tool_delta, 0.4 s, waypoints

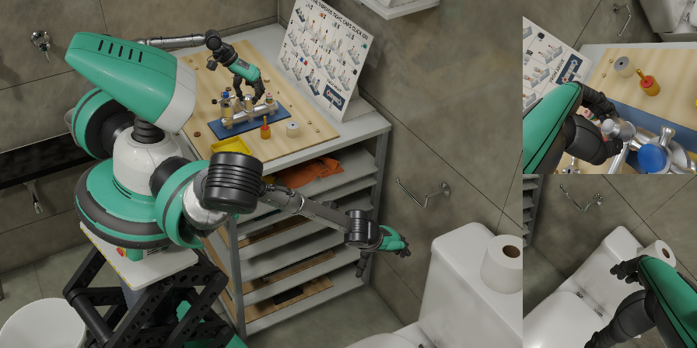R 233 1112 930, 0 100 0, 78 0 63, 96, tips 15 -12 123, 21 106 124, 4 106 125, -13 107 122, -28 104 102. L -80 1109 1606, -1 100 1, -98 -1 18, 24, tips 13 -25 124, 24 -65 126, 5 -64 125, -10 -40 58, -21 -40 53. Base. Camera 2045, -2 67 75, 100 4 0

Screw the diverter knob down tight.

R500499500 L504501499500501598486t503480495i498514495m500509496r499499498l500499499 B500500500
